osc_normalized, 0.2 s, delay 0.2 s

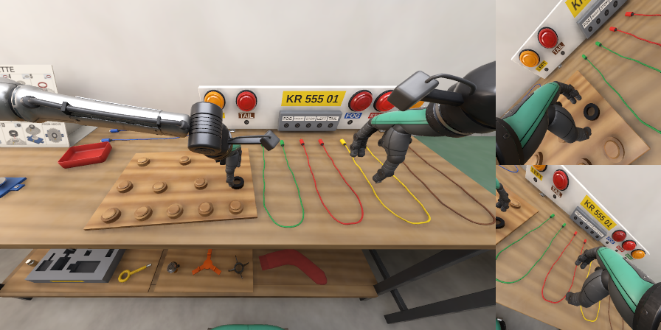R 411 -244 1053, 0 -1 -100, 100 0 0, 60, tips 15 9 124, 24 84 125, 6 85 125, -10 40 66, -22 39 59. L 488 41 951, 1 1 -100, -100 10 -1, 60, tips 15 -9 124, 23 -84 125, 6 -84 125, -10 -40 66, -21 -39 60. Base. Head 0 33. Camera 157 0 1275, 74 0 -67, 0 -100 0

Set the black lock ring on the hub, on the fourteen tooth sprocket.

[0.000, 0.000, 0.000, 0.000, 0.000, 0.000, -0.26, 0.000, 0.000, 0.000, 0.000, 0.000, 0.000, 0.000, 0.000, 0.000, 0.000, 0.000, 0.000, 0.000, 0.000, 0.000, 0.003, -0.004, -0.004, 0.000, 0.000, 0.000, -0.26, 0.000, 0.000, 0.000, 0.000, 0.000, 0.000, 0.000, 0.000, 0.000, 0.000, 0.000, 0.000, 0.000, 0.000, 0.000, 0.000, 0.000, 0.000, 0.000, 0.000]
